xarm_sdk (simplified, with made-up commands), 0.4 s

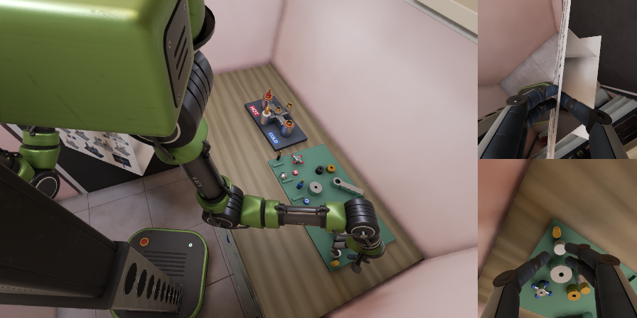R 2 -709 934, 1 1 -100, 44 90 1, 22, tips 0 -20 146, 12 20 147, -12 19 147. L 405 223 1072, -4 29 -96, 94 -32 -13, 0, tips 0 7 144, 12 -6 146, -12 -7 146. Base. Camera -175 -321 1671, 56 -4 -82, 5 -100 8
right.set_servo_cartesian([1.8, -709.3, 933.6, 179.4, 0.4, 153.9])
right.set_gripper_position(149)
right.move_thumb(0.0, -20.0, 145.9)
right.move_index(11.5, 19.5, 147.0)
right.move_middle(-11.5, 18.7, 146.6)
left.set_servo_cartesian([405.4, 222.7, 1072.3, -172.2, -14.8, 68.9])
left.set_gripper_position(0)
left.move_thumb(0.0, 7.3, 144.5)
left.move_index(11.5, -6.1, 145.5)
left.move_middle(-11.5, -6.9, 145.9)
base.move(0.0, 0.0, 0.0)

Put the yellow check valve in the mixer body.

right.set_servo_cartesian([-23.6, -698.9, 922.6, 179.8, 0.1, 153.1])
right.set_gripper_position(146)
right.move_thumb(0.0, -20.5, 145.9)
right.move_index(11.5, 19.2, 146.9)
right.move_middle(-11.5, 19.0, 146.5)
left.set_servo_cartesian([405.2, 222.6, 1073.4, -172.2, -14.8, 68.9])
left.move_thumb(0.0, -17.3, 129.9)
left.move_index(11.5, 17.7, 131.3)
left.move_middle(-11.5, 15.5, 133.5)
